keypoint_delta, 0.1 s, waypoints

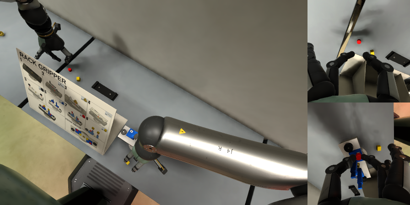R 35 630 38, 0 100 0, -72 0 -69, 10, tips 0 -15 144, 23 77 145, 0 13 146, -23 77 146. L -366 636 450, -1 100 -7, 99 0 -15, 19, tips 0 19 145, 23 -102 129, 0 -18 146, -23 -102 129. Base. Camera 1582, 11 93 36, 99 -11 0

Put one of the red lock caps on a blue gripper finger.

R501499500501500503495500497t500499500i500500500m500501500r500500500 L500501500505499498496500501t500500500i500500500m500499500r500500501 B500500500
